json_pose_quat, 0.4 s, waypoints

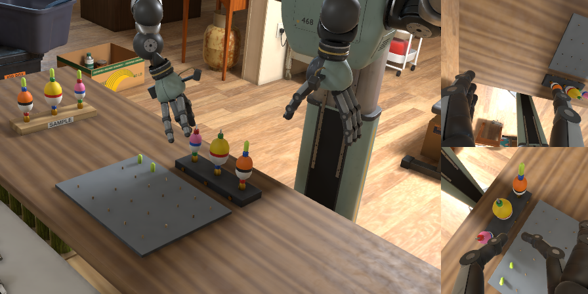R 446 -207 183, -20 46 -86, 90 43 2, 22, tips 0 -20 145, 23 102 130, 0 19 147, -23 102 129. L 527 189 346, 0 0 -100, 0 -100 0, 126, tips 0 76 145, 23 -74 147, 0 -74 147, -23 -74 147. Base. Camera 1560 603 844, -75 -47 -46, -57 82 8
{"right": {"position": [0.446, -0.207, 0.183], "rotation": [0.215, -0.512, -0.818, -0.147], "gripper": 0.022, "thumb": [0.000, -0.020, 0.145], "index": [0.023, 0.102, 0.130], "middle": [0.000, 0.019, 0.147], "ring": [-0.023, 0.102, 0.129]}, "left": {"position": [0.527, 0.189, 0.346], "rotation": [0.000, -1.000, 0.000, 0.001], "gripper": 0.126, "thumb": [0.000, 0.076, 0.145], "index": [0.023, -0.074, 0.147], "middle": [0.000, -0.074, 0.147], "ring": [-0.023, -0.074, 0.147]}, "base": [0.000, 0.000, 0.000]}

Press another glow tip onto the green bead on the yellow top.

{"right": {"position": [0.475, -0.313, 0.072], "rotation": [0.204, -0.588, -0.767, -0.153], "index": [0.023, 0.102, 0.129]}}
